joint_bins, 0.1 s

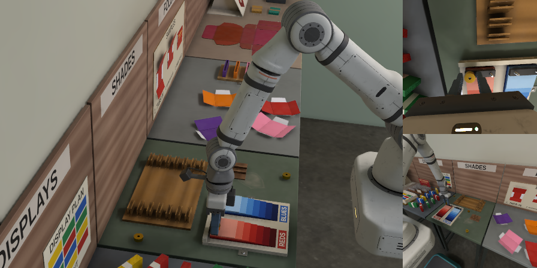R joints -15 45 114 0 21 -167, 522 122 52, 0 0 -100, 4 -100 0, 32. Torso joints 603. Base. Camera 413 1366 1067, 11 -85 -51, -99 -16 5

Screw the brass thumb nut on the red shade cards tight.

128 128 128 128 128 128 5 128 128 128 128
